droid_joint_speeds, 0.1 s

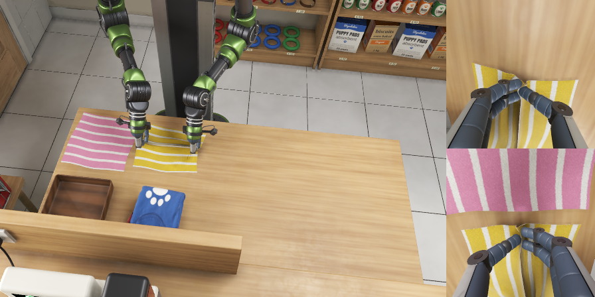R joints -26 -16 101 -21 -52 -145, 389 -100 25, -3 0 -100, -100 1 3, 0, tips 0 -8 143, 12 9 145, -12 8 145. L joints -24 -16 101 -19 -51 -149, 390 109 26, -3 0 -100, 100 -1 -3, 0, tips 0 6 142, 12 -6 144, -12 -7 144. Torso joints 727. Base. Camera 1273 261 1356, -56 -3 -83, -10 99 4

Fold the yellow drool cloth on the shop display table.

[-0.03, -0.06, 0.25, 0.03, -0.19, -0.05, 1.00, 0.000, 0.000, 0.000, 0.000, 0.000, 0.000, 0.000, 0.000, 0.000, 0.00, -0.07, 0.25, 0.04, -0.18, -0.07, 1.00, 0.000, 0.000, 0.000, 0.000, 0.000, 0.000, 0.000, 0.000, 0.000, 0.000, 0.000, 0.000, 0.00]
